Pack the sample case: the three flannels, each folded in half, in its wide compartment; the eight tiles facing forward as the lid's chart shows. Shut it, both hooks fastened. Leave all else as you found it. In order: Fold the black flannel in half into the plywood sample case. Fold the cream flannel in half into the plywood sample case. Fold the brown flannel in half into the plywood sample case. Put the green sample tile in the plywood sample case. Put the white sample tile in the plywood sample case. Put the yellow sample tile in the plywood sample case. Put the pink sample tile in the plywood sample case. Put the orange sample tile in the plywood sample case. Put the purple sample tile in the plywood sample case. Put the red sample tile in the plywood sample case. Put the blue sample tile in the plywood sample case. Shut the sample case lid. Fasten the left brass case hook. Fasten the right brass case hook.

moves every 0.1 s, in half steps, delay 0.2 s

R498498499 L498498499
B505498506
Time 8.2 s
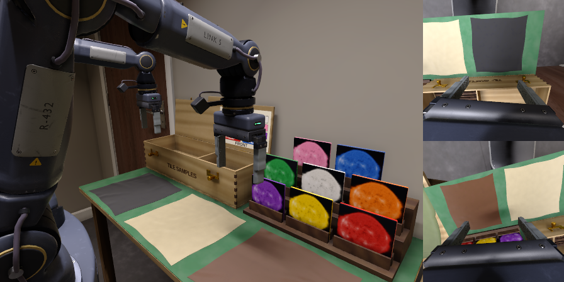C514 R513549380500600500443500582110e462472323 L444544476500600500443500582110e373471446

B517494521
B532490538
B540488547
B539489545
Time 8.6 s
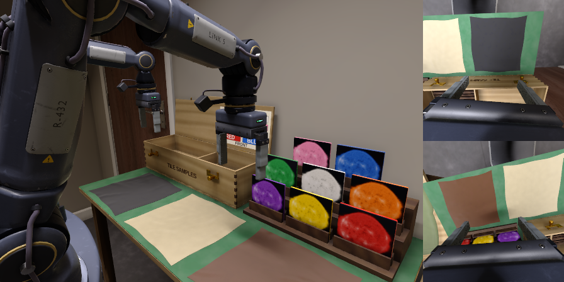C514 R515549386500600500440500580110e466472325 L443544479500600500440500580110e374471446

B527492532
hold
hold
hold
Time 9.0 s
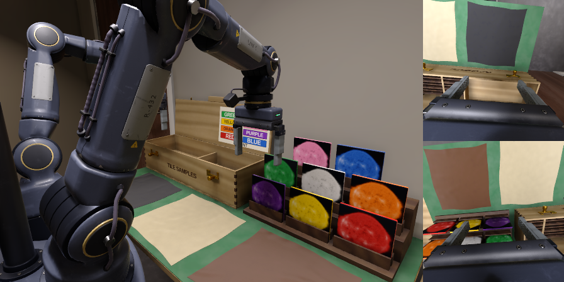C514 R527550405499600499432500573110e484472340 L445545491499600499432500573110e379471450

L501502501
hold
hold
hold
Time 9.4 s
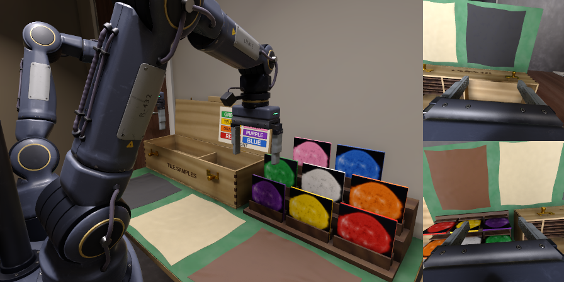C514 R526549404500600500432500573110e484472340 L444544490500600500432500573110e378471449

R481498509500492500496 L490498498500508500496
R462500523500482500490 L483500499500518500490
R440502538500470500500 L474502501500530500500
R428502545500462500485 L469504501500536500485
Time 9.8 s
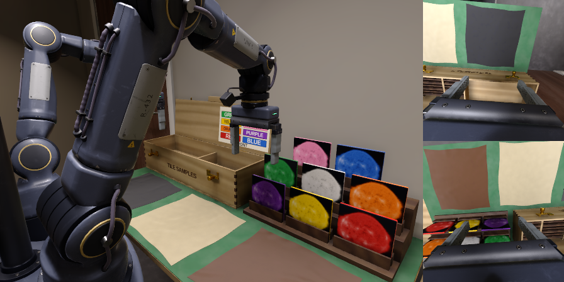C514 R524549406500600500429500571110e484472341 L443544490500600500434500575110e378471449

R425504548500462500500 L467506500500538500500
R424506547500462500494 L467510499500538500495
R427510544501462499500 L467512500500538500500
R428512543503462500495 L469512498500536500495
